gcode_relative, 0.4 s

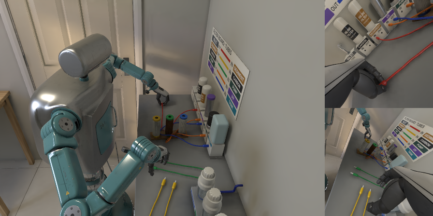R 421 -192 185, 0 -1 -100, 42 91 -1, 58, tips 15 10 124, 21 83 125, 4 83 125. L 339 506 15, -1 3 -100, -98 -19 0, 8, tips 15 -35 124, 21 -58 125, 3 -58 125. Base. Camera 511 -812 928, -10 81 -58, 99 15 3

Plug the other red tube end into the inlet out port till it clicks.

T1 G91 G1 X0.0 Y0.0 Z0.0 A0.0 B0.0 C0.0 S58.4
T2 G91 G1 X0.1 Y0.2 Z16.0 A-0.2 B0.1 C-0.3 S0.0
